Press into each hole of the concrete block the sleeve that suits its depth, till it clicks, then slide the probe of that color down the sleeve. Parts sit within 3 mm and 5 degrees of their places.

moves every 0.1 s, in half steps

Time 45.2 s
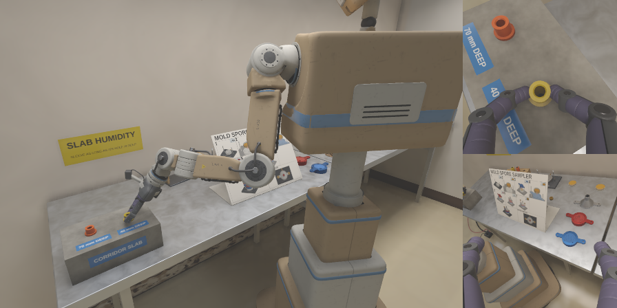C522 R656543524421558518542530586126t500426646i500574647e724479457 L414625423438578491486501599018t500517645i500483646e514580407

L499492498
L499488498
hold
L499492498
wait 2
Lt500494498i500508497
Lt500499500i500501500
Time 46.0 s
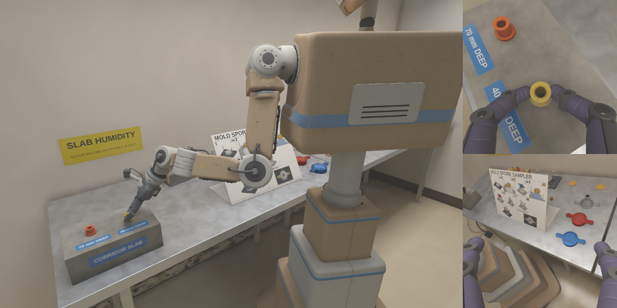C522 R655543524421558518542530586126t500426646i500574647e724479457 L414624423440579491486501599018t500518646i500484646e514581409

Lt500502500i500498500
Lt500504500i500496500
Lt500508499i500491499
Li500492500
Lt500504500
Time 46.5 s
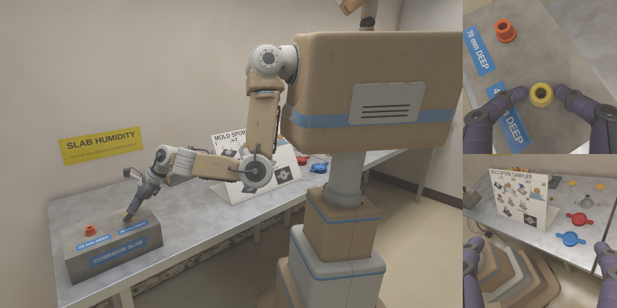C522 R655543524421558518542530586126t500426646i500574647e724479457 L414623423439579491486501599033t500526646i500476646e514581409

hold
L500488500
L502466501
L505440509
L508420519500502500500
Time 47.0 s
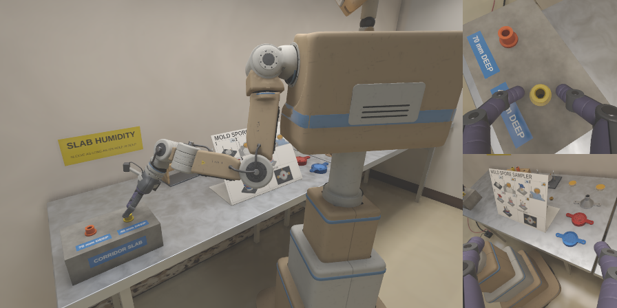C522 R655543524421558518542530586126t500426646i500574647e724479457 L415619423439579491486501599037t500527646i500474647e514582413

L512426540500508500500
L517456570500516500500
L516480593501526502500
L516494602501532502500e505504530
L515500604502534501500e502502527
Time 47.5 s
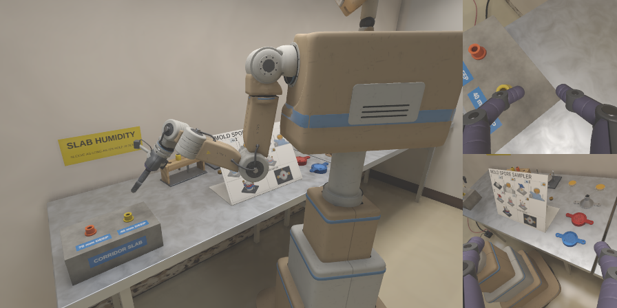C522 R655543525421558518542530586126t500426646i500574647e724479457 L419607442437578502503500600037t500527646i500474647e513586433

L514502600503536503500e502502533
L511502599503538503500e503502545
L511502593503538503500e501498552
L513502590504538501500e493496554
L511502586505538503500e490494551
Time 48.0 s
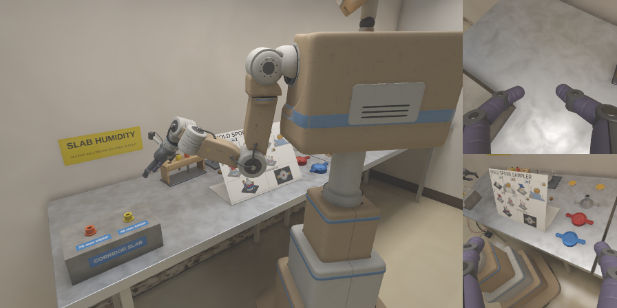C522 R655543525421558518542530586126t500426646i500574647e724479457 L422607468440576523535499594037t500527646i500474647e512586443

L510502583503536503500
L511502584503538503500
L510500583502538501500
L508500583502538501500
L509500585502536501500
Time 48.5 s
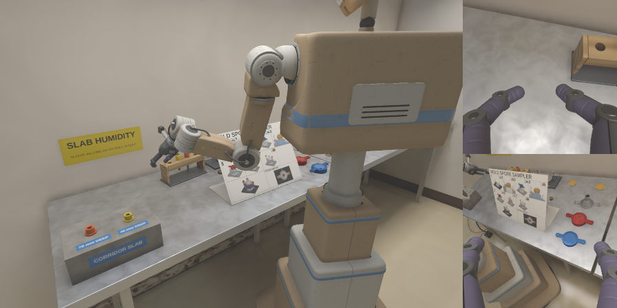C522 R655543525421558518542530586126t500426646i500574647e724479457 L425607491449574543564499577037t500527646i500474647e508584453

L511500586503536503500
L512500588503538503500
L511500593503538503500
L512500601505538503500
L512500603502534501500
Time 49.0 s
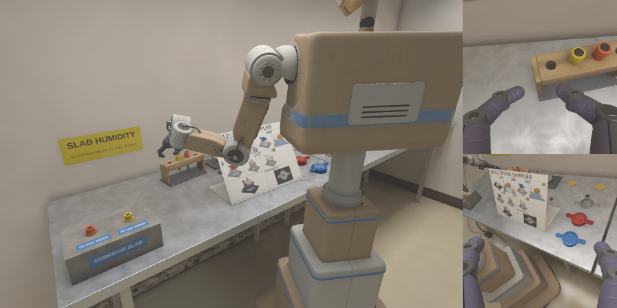C522 R655543525421558518542530586126t500426646i500574647e724479457 L429608516464572560585499552037t500527646i500474647e501582457

L513500598502530501500
L513498592503526503500
L510498576503520503500
L507498557502514501500
L504498534
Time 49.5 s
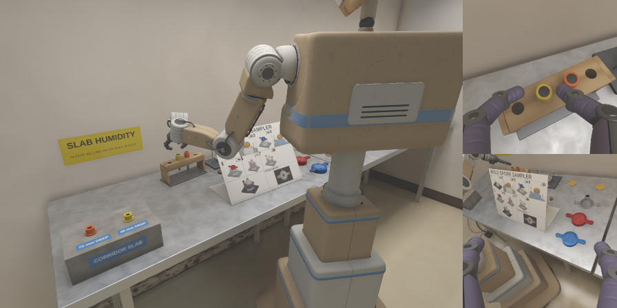C522 R655543525421558518542530586126t500426646i500574647e724479457 L432608538477571567594500533037t500527646i500474647e494578462

hold
hold
L501496498500500500500
hold
L499498498
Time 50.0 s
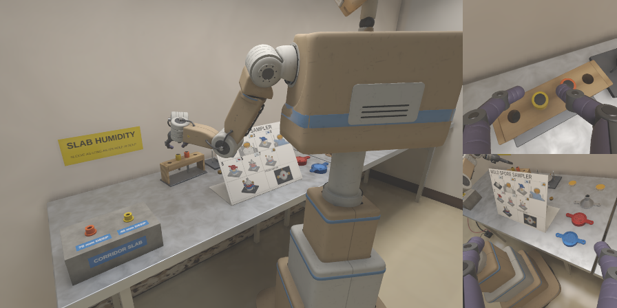C522 R655543525421558518542530586126t500426646i500574647e724479457 L432608540477571567595500532037t500527646i500474647e494577463

L499508498
L499528498
L499540498
L499544496
L499538496
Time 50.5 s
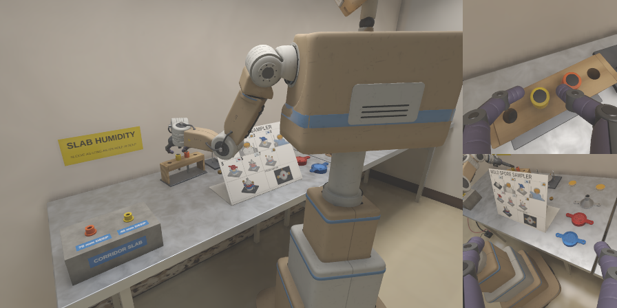C522 R655543525421558518542530586126t500426646i500574647e724479457 L432616540477571567595500532037t500527646i500474647e494578460

L501532498
L501520498
L501508498
hold
hold
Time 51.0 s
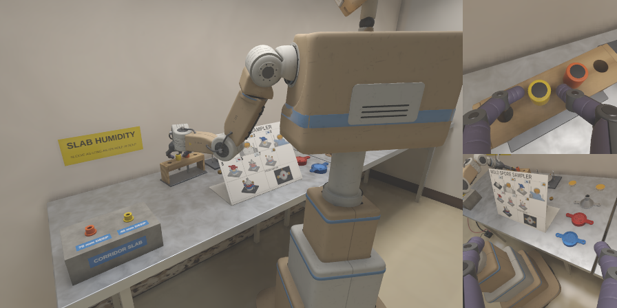C522 R655543525421558518542530586126t500426646i500574647e724479457 L432621540477571567595500532037t500527646i500474647e494579458

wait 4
Lt500495500i500505500
hold
Lt500495500i500505500
Lt500495500i500505500
Lt500495500i500505500
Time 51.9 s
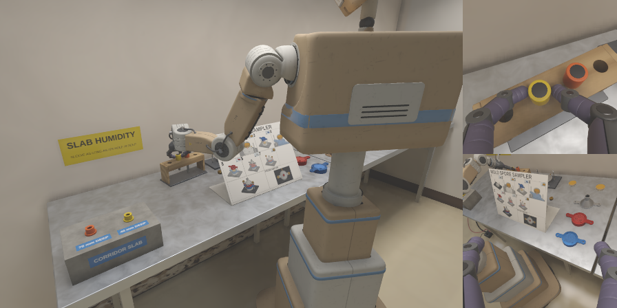C522 R655543525421558518542530586126t500426646i500574647e724479457 L432621540477571567595500532024t500520646i500480647e494579458

Lt500495500i500505500
Lt500498499i500504499
Lt500494497i500510496
Lt500490496i500516494
Lt500489496i500516494
L499484498t500489496i500516494
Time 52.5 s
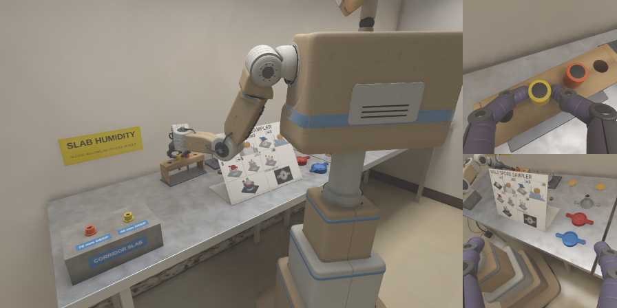C522 R655543525421558518542530586126t500426646i500574647e724479457 L432621540477571567595500532021t500519646i500482646e494579458

L499460498t500489496
L501434498
L501414498e492486528
L492414488500498500500
L476418470500494500500
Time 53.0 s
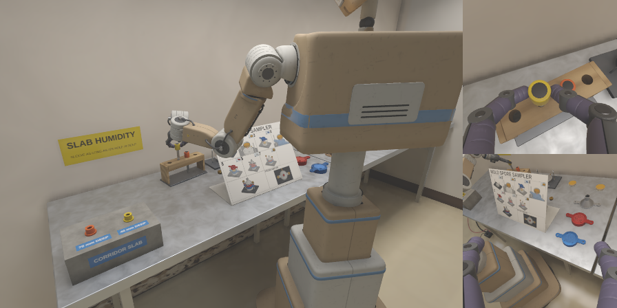C522 R655543525421558518542530586126t500426646i500574647e724479457 L432605539476570567594500533020t500519646i500482646e493577463

L458444444500486500500
L443474421500476500500
L438492412499468498500
L441498415499464498500
L453500420500462500500
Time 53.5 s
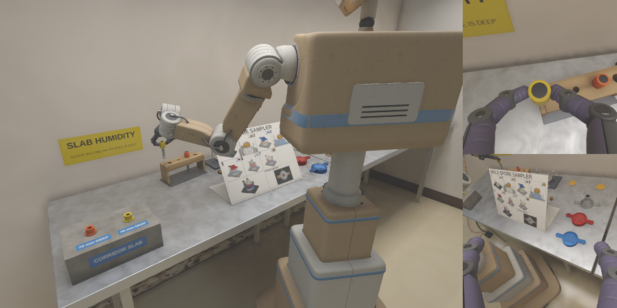C522 R655543524421558518542530586126t500426646i500574647e724479457 L418598521463571560585500553020t500519646i500482646e491576462

L465498425501460502500
L478498427501460502500
L486498425500460500500
L491498423500460500500
L497498421500460500500
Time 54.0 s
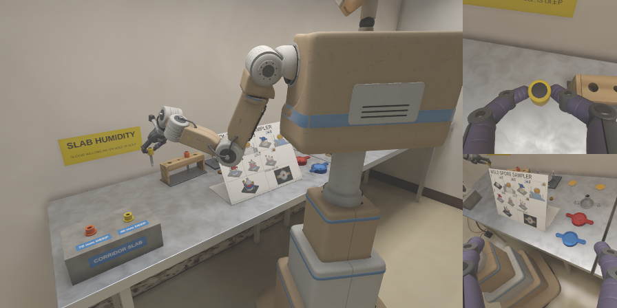C522 R655543525421558518542530586126t500426646i500574647e724479457 L412599503446571546565499576020t500519646i500482646e497582451

L504500415498458501500
L509500414498460501500
L516500407500460500500
L522498401500460500500
L528498398500460500500
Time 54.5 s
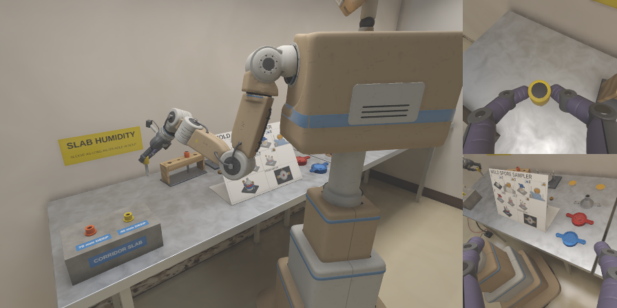C522 R655543525421558518542530586126t500426646i500574647e724479457 L414599478433571522530500595020t500519646i500482646e502584427

L531500395500460500500
L533500394500460500500
L535500393500462500500e474420372
L534500398498466501500e487426395
L532500405498472501500e505438419
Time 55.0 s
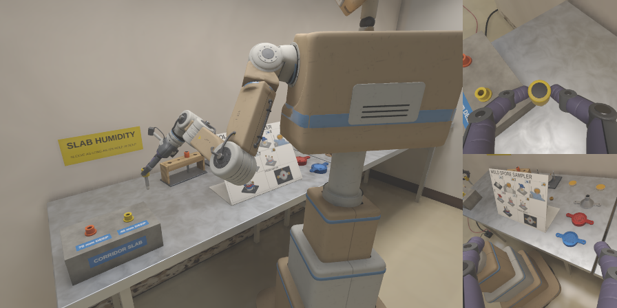C522 R655543524421558518542530586126t500426646i500574647e724479457 L422599454429570501500499600020t500519646i500482646e498568394

L527500423500478500500e517458445
L521500444499486498500e523474464
L512500465499492498500e515484481
L504500484e506492492
Le499498498
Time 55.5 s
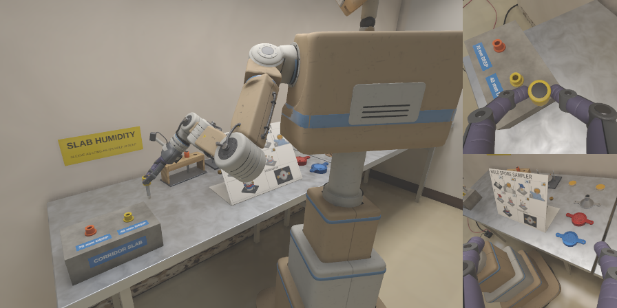C522 R655543524421558518542530586126t500426646i500574647e724479457 L428600438430571490486500599020t500519646i500482646e502561385

Le498500501
Le498500501
Le498500501
Le500500500
L499498498
L496498493
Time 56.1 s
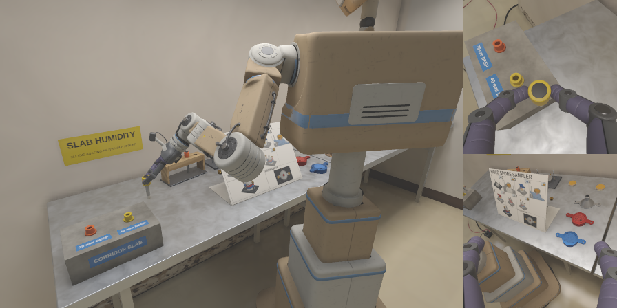C522 R655543524421558518542530586126t500426646i500574647e724479457 L428600438430571490486500599020t500519646i500482646e502561385

L485498486
L474498475499500502500
L463498461
L455498449
L459506446
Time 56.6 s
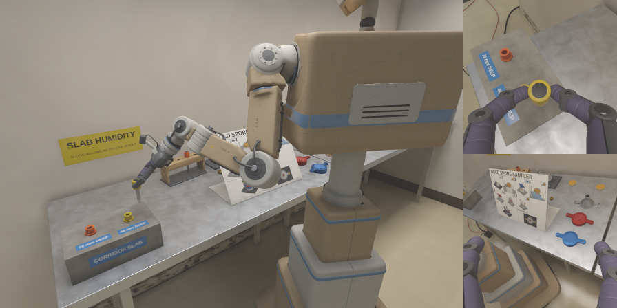C522 R655543524421558518542530586126t500426646i500574647e724479457 L422600432430570490486500599020t500519646i500482646e518580406

L464506450496498501500
L471506459
L480504468
L490504482
L496506493
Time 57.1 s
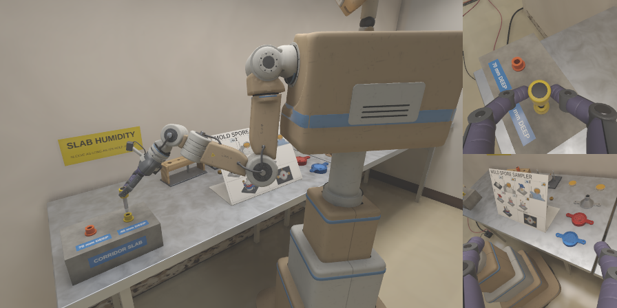C522 R655543524421558518542530586126t500426646i500574647e724479457 L414602423429570489486501599020t500519646i500482646e518585422

L499508498
L499508498
L499510498
L499514498
L501512498
